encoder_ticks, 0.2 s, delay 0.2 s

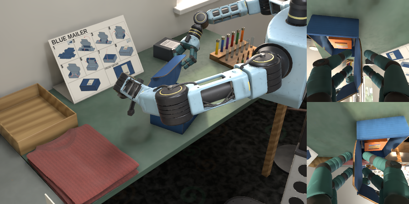R joints 77 55 -96 85 132 -52 -167, 523 -157 956, 6 73 -69, -100 9 1, 19, tips 19 -18 131, 19 17 130, -19 17 130, -19 -17 130. L joints 77 55 -97 88 131 -50 -164, 518 149 956, 7 -72 -69, 99 11 -2, 22, tips 19 19 131, 19 -19 131, -19 -19 131, -19 19 131. Torso joints 759. Base. Camera -128 1197 1807, 41 -70 -58, -86 -51 0
2921,2672,956,3013,3549,1454,148,19,19,-18,131,19,17,130,-19,17,130,-19,-17,130,2928,2679,944,3046,3536,1484,181,22,19,19,131,19,-19,131,-19,-19,131,-19,19,131,759,0,0,2048

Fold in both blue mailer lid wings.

2921,2673,955,3016,3548,1457,150,9,19,-14,131,19,11,131,-19,11,131,-19,-11,131,2927,2679,944,3048,3534,1486,182,9,19,11,131,19,-13,131,-19,-12,131,-19,12,131,759,0,0,2048
